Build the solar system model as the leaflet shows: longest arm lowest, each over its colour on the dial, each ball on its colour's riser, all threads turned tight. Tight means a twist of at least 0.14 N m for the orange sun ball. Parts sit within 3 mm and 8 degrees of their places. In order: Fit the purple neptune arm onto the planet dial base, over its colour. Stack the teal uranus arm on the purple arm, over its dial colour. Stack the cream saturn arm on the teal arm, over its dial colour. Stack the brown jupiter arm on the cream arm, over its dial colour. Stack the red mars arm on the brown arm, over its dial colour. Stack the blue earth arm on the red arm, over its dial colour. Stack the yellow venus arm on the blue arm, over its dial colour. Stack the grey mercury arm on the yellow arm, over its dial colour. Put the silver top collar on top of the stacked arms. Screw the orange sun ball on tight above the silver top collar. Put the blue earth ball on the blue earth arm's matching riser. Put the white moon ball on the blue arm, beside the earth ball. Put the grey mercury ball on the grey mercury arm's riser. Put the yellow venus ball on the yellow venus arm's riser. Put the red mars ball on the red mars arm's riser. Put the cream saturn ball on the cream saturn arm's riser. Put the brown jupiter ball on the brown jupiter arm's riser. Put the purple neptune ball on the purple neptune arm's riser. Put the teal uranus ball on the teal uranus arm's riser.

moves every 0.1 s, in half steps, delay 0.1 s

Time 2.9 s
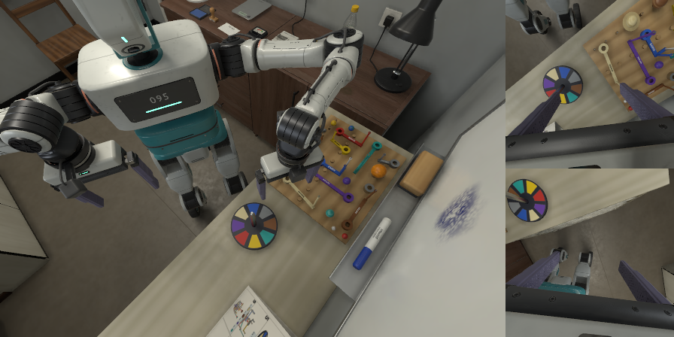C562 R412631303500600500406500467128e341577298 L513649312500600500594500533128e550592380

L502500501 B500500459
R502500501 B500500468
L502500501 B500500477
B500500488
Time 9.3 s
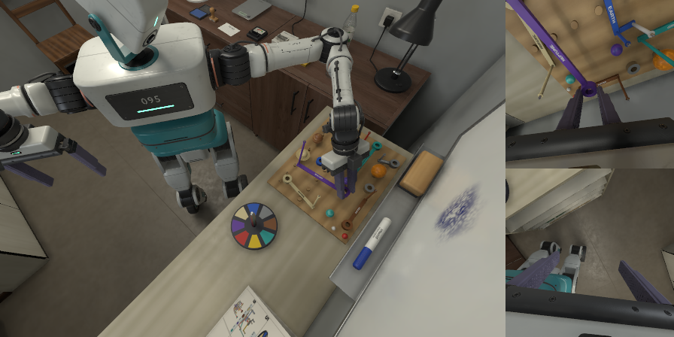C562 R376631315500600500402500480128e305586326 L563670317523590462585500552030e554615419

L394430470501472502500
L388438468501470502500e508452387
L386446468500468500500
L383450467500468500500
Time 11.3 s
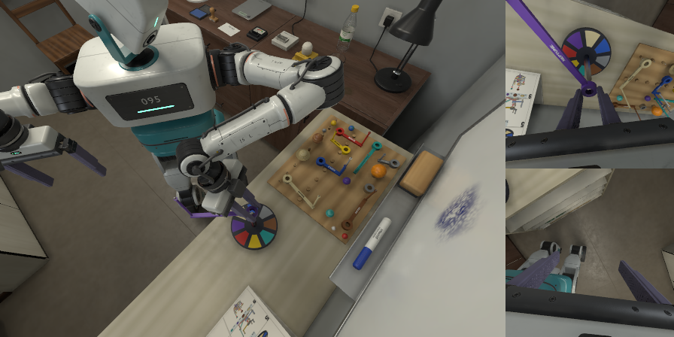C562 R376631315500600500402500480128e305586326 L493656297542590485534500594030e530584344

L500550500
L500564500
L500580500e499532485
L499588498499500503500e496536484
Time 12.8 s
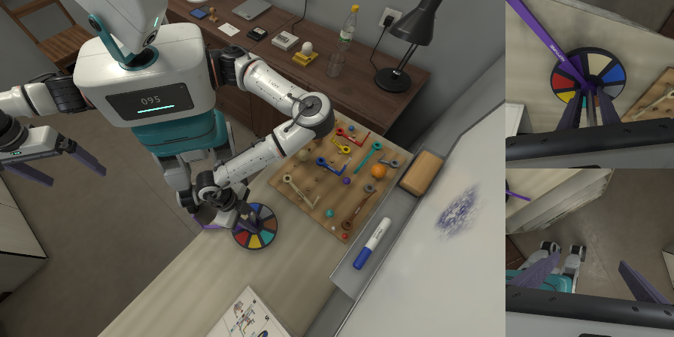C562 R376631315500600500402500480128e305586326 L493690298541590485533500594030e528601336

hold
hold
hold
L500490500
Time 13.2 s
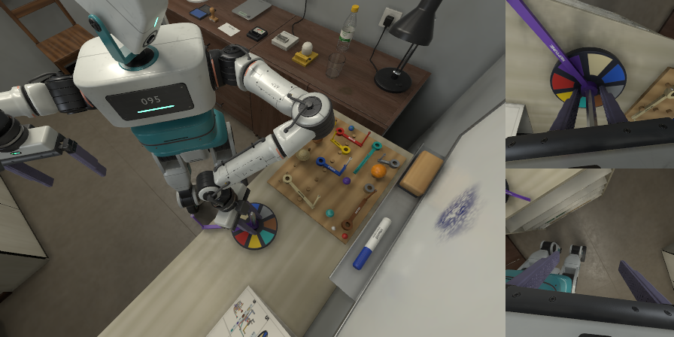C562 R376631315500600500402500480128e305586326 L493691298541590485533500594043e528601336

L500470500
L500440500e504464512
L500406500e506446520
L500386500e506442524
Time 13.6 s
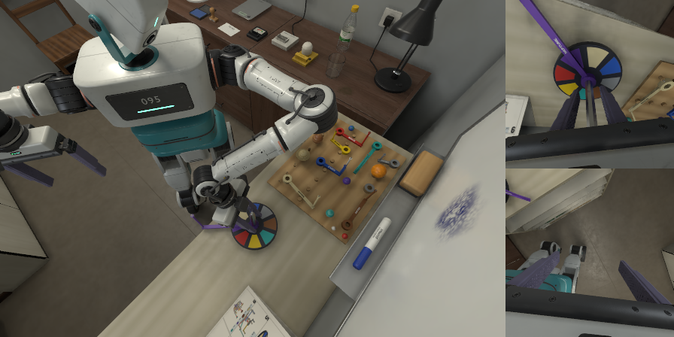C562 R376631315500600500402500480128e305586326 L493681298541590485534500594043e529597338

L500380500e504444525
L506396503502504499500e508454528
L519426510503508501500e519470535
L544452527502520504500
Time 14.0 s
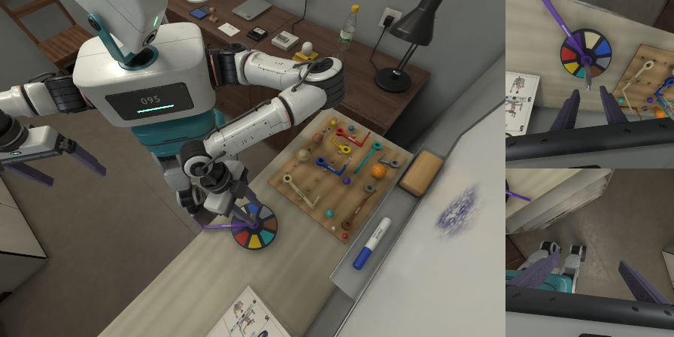C562 R376631315500600500402500480128e305586326 L493659298541590484535500594043e531585344

L575470548504536507500
L599482563506546508500
L606488568507548510500
L606492568509550509500
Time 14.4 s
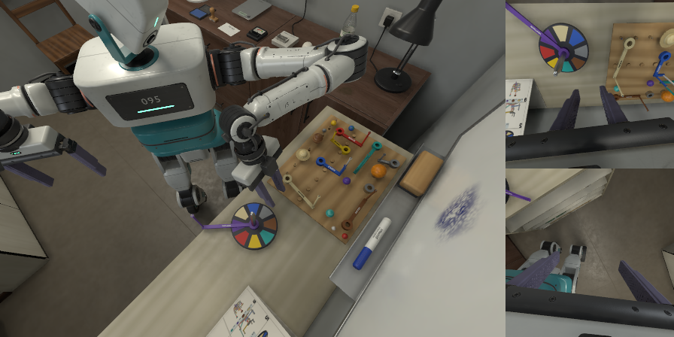C562 R376631315500600500402500480128e305586326 L509651307531592478557500582043e548588367

L607496570510552506500
L607500570511552503500
L608502572511550503500
L610504571514550504500
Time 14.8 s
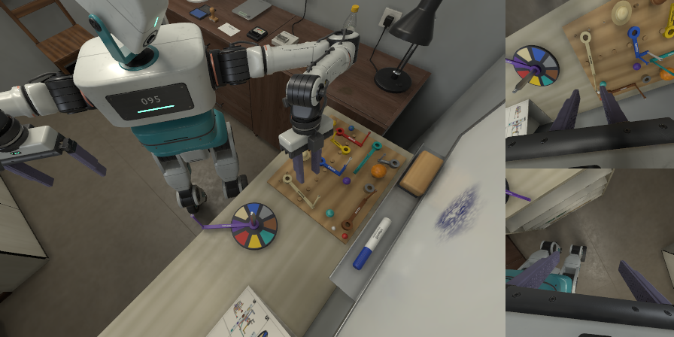C562 R376631315500600500402500480128e305586326 L535650325514596474587501549043e557607403

L610506571513550502500e482552568
L609508569512550501500e483542550
L609510569513550500500e488528529
L610514571515550499500e493512517
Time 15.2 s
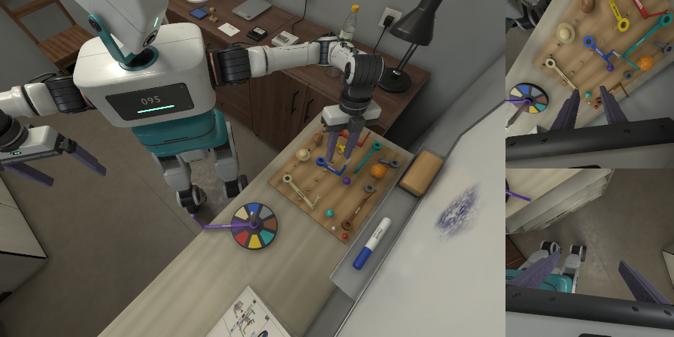C562 R376631315500600500402500480128e305586326 L558651340502598479599501513043e553619420

L610518571514550497500e496496514
L610520571513548495500e498484510
L607522570512548493500e500482504
L606528568512548493500e503484496
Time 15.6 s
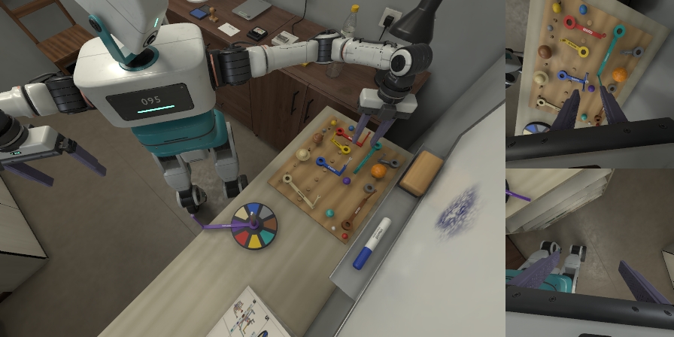C562 R376631315500600500402500480128e305586326 L582655356496599488597501475043e552620424

L606536568511548492500e504490491
L602550564511546492500
L595564561509542491500
L574580547507532492500
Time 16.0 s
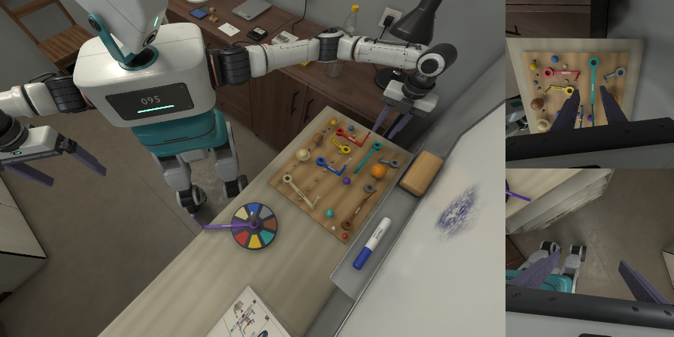C562 R376631315500600500402500480128e305586326 L601662369496600496584501445043e553617422

L544596527506518494500
L519592510504508495500
L508568503
L503540501
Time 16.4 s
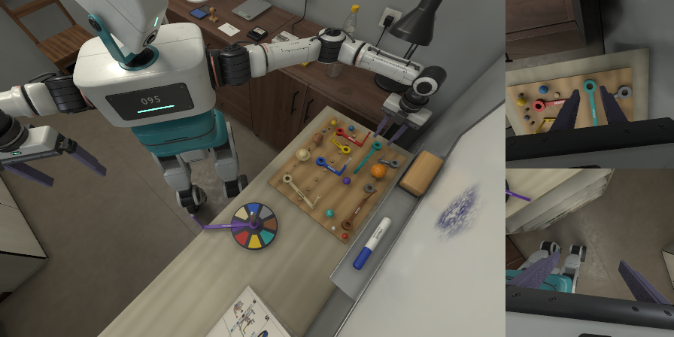C562 R376631315500600500402500480128e305586326 L612683376499600500573501432043e553616422

hold
L500504500
hold
hold
L500506500
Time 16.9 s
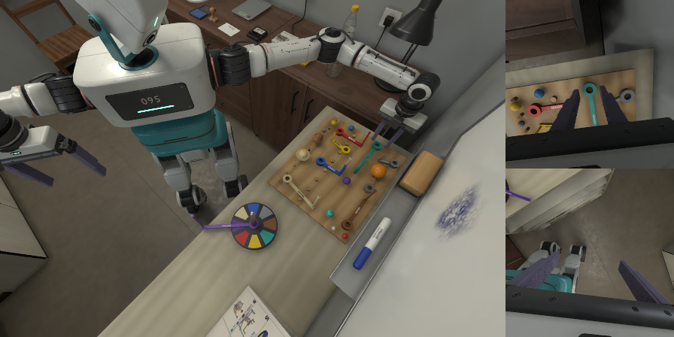C562 R376631315500600500402500480128e305586326 L612687376500600500573500432043e553617422

L499514498
L499524498
L500532500e499506498
L500528500e496508502
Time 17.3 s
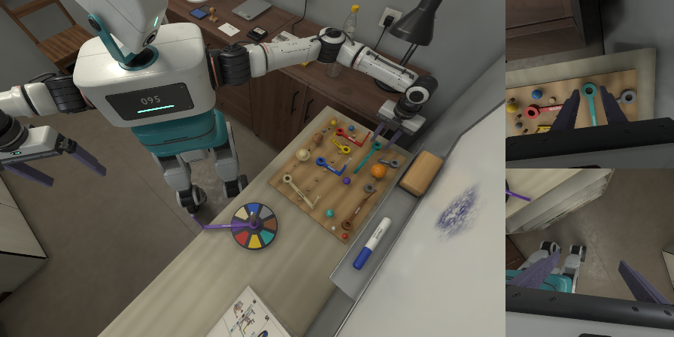C562 R376631315500600500402500480128e305586326 L612689376500600500573500432043e553616422

L500518500499500498460
L500508500500500500460
L500502500500500500460
L499500498500500500460
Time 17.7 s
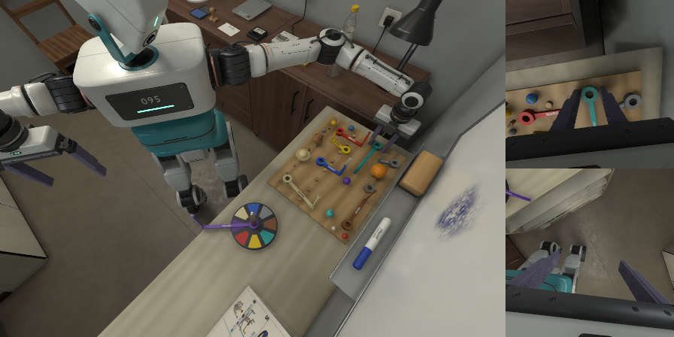C562 R376631315500600500402500480128e305586326 L612694376500600500573500432040e553617422

hold
hold
L500498500
L500480500
L500456500
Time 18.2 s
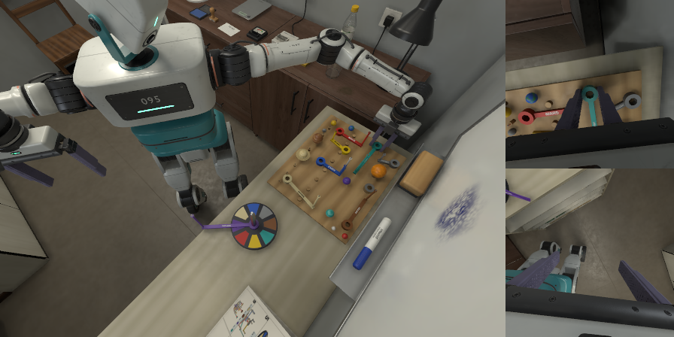C562 R376631315500600500402500480128e305586326 L612694376500600500573500432033e553617422

L495422496500498500500
L487398489500496500500
L461398469500488500500
L434410447501480502500
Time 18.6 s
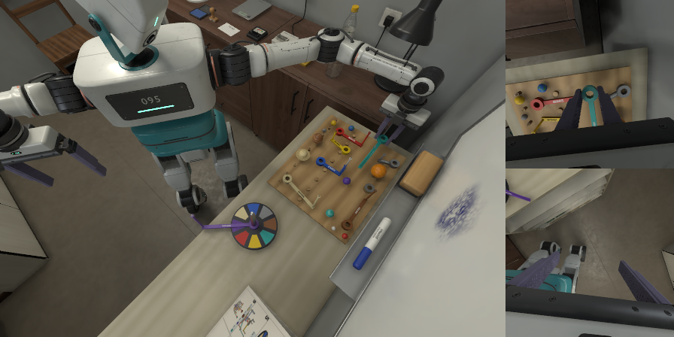C562 R376631315500600500402500480128e305586326 L611678375501600499574499433033e553617423

L416428436501474502500
L405444428501470502500e506500481
L401456423501466502500
L398464423499464503500
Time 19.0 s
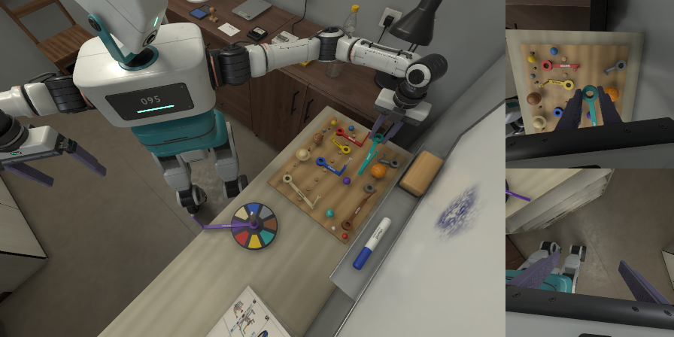C562 R376631315500600500402500480128e305586326 L596663363501600500584499446033e553617421

L393470425500464504500
L390474425499464503500
L390480425499462503500
L390484425499460503500
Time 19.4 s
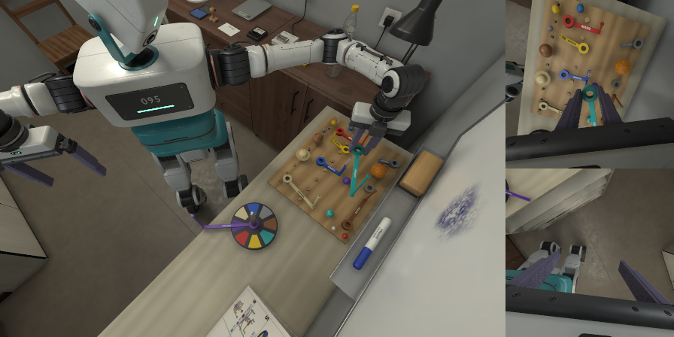C562 R376631315500600500402500480128e305586326 L571654345502600500597498474033e556613414

L388486425499460503500
L388488428499460503500
L386490429499458503500e500464423
L384492430499456503500e494458415
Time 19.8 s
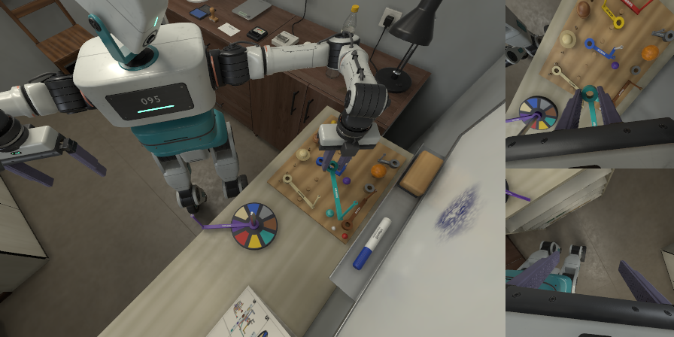C562 R376631315500600500402500480128e305586326 L547651329502600500600498504033e557607399

L385494432499456503500
L383498433499456503500
L382502435499454503500
L381506438499452503500e463468404
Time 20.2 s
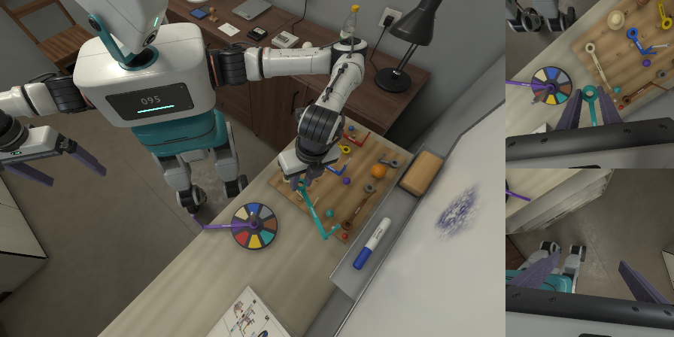C562 R376631315500600500402500480128e305586326 L526650316501600500594499533033e555599379

L384512439498452501500e455468406
L392516446498454501500e453478414
L419520461499466503500e463492438
L449522477499480503500e477498465
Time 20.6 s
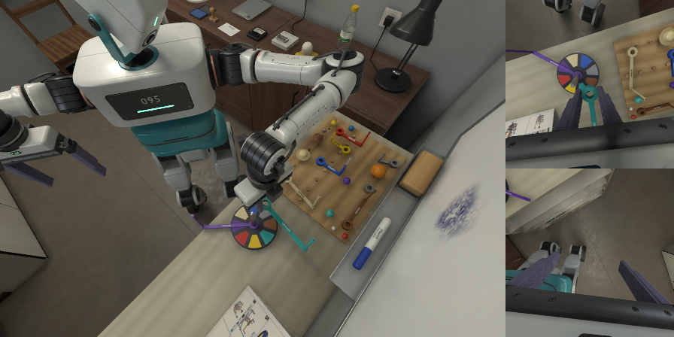C562 R376631315500600500402500480128e305586326 L498652301501600501574499567033e545592358

L477514490498490501500
L494504497498496501500
hold
hold
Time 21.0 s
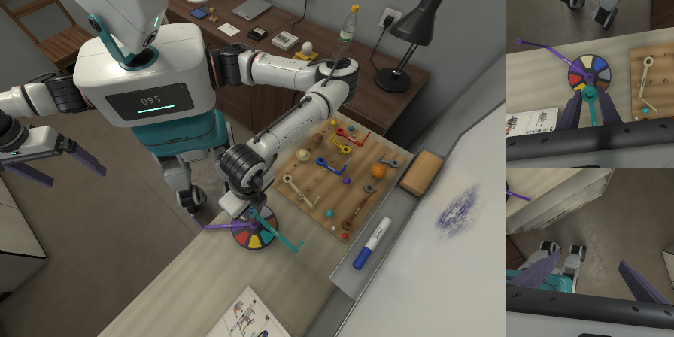C562 R376631315500600500402500480128e305586326 L491655298500600500567500574033e542592353

L498512501
L499522503
L501532502
L500538500
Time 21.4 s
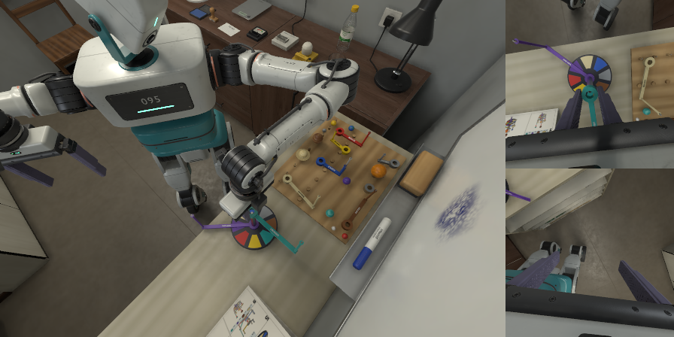C562 R376631315500600500402500480128e305586326 L491657298500600500567500574033e542593353

L500546500
L500556500
L500570500
L500582500e502528495
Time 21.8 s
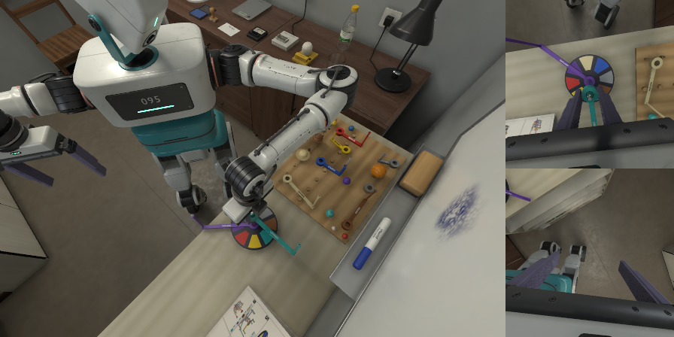C562 R376631315500600500402500480128e305586326 L491666298500600500567500574033e543597353

L500580500
L500570500
L500550500
L500528500
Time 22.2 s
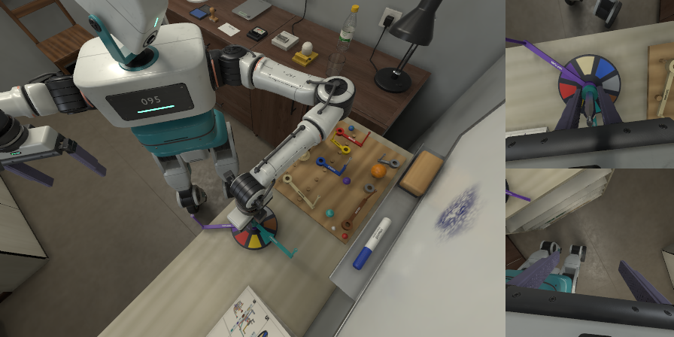C562 R376631315500600500402500480128e305586326 L491683299500600501567499574033e543604351

L500512500
hold
hold
L500502500500498500510
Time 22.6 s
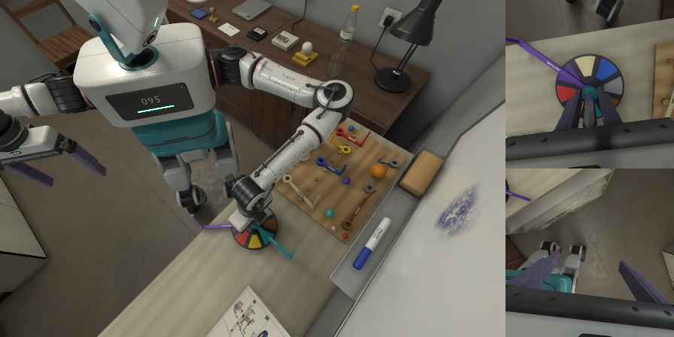C562 R376631315500600500402500480128e305586326 L491688298500600500567500574033e543606351

hold
L500502500500500500500
hold
hold
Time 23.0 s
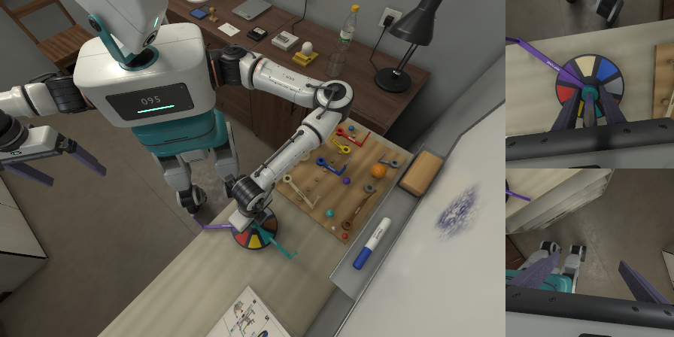C562 R376631315500600500402500480128e305586326 L491689298500600500567500574043e543606351

hold
L500496500
L500480500
L500458500
L500424500500500500503e503466510
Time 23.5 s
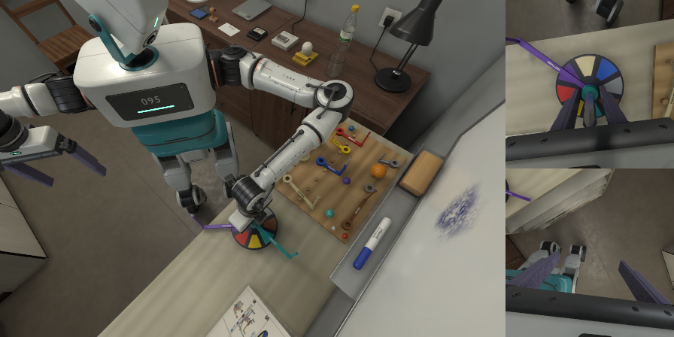C562 R376631315500600500402500480128e305586326 L491687298500600500567500574043e543605351

L500394500e497452508
L500382500e496450509
L502390504500502500500e496458509
L509418513500512500500e505472518
